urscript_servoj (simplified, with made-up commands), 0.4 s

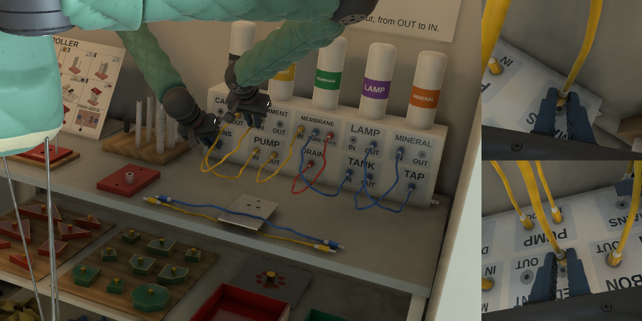R joints 95 13 -123 100 39 -41 84, 796 160 994, 52 37 -77, -58 81 -1, 13. L joints 85 46 -127 116 -164 68 -33, 728 251 901, 68 15 -72, -54 76 -36, 13. Torso joints 857. Base. Camera -172 -1197 1535, 53 77 -37, 84 -53 9
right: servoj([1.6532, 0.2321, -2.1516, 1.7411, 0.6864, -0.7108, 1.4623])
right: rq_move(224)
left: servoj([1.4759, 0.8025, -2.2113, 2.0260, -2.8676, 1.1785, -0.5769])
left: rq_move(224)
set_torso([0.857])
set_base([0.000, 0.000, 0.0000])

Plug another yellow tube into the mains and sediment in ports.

right: servoj([1.6413, 0.2444, -2.1381, 1.7342, 0.6447, -0.7093, 1.4703])
right: rq_move(254)
left: servoj([1.4795, 0.8155, -2.2127, 2.0219, -2.8688, 1.1643, -0.5850])
left: rq_move(255)
set_base([0.000, 0.000, 0.0001])
